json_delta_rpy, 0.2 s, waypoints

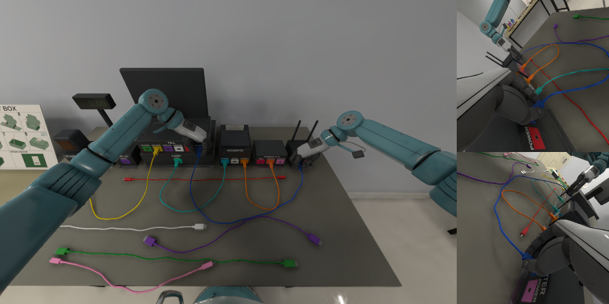R 536 -290 39, 3 0 -100, -3 100 0, 9, tips 15 34 124, 21 58 125, 5 57 125. L 542 108 111, 5 -1 -100, 4 100 -1, 9, tips 15 -34 124, 20 -58 125, 3 -58 125. Base. Head 0 46. Camera 147 0 518, 70 0 -72, 0 -100 0

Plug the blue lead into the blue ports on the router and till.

{"right": {"position": {"x": 1.2, "y": 0.0, "z": -0.1}, "rotation": {"roll": 0.0, "pitch": -0.1, "yaw": 0.0}, "grip": 0.00, "thumb": {"thumb_x": 1.0, "thumb_y": 19.0, "thumb_z": -7.0}, "index": {"index_x": -0.6, "index_y": -11.7, "index_z": -4.4}, "middle": {"middle_x": 0.2, "middle_y": -7.8, "middle_z": -3.7}}, "left": {"position": {"x": 0.9, "y": 0.2, "z": -0.1}, "grip": 0.00, "thumb": {"thumb_x": 0.0, "thumb_y": -19.0, "thumb_z": -7.0}, "index": {"index_x": -0.3, "index_y": 12.5, "index_z": -4.8}, "middle": {"middle_x": 1.0, "middle_y": 6.0, "middle_z": -2.0}}, "base": {"forward": -0.1, "left": 0.1, "turn_left": 0.0}, "head": {"pan": 0.1, "tilt": 0.0}}
